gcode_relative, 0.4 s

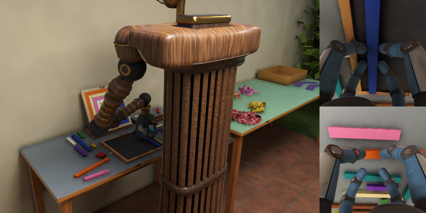R 339 -372 863, 0 0 -100, 70 71 0, 48, tips 0 -34 179, 34 0 178, 0 34 178, -34 0 178. L 427 -115 825, 0 -4 -100, -70 72 -2, 43, tips 0 31 179, 31 -1 179, 1 -31 179, -31 0 179. Base. Camera -905 949 1715, 70 -62 -36, -66 -75 1

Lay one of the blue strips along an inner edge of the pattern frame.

T1 G91 G1 X-0.1 Y0.3 Z0.2 A0.0 B0.0 C0.0 S47.6
T2 G91 G1 X-0.1 Y-9.8 Z10.4 A-11.1 B0.0 C0.0 S46.0
T2 M100 (index) 0.4 1.0 0.0
T2 M100 (ring) -1.3 0.4 -0.1
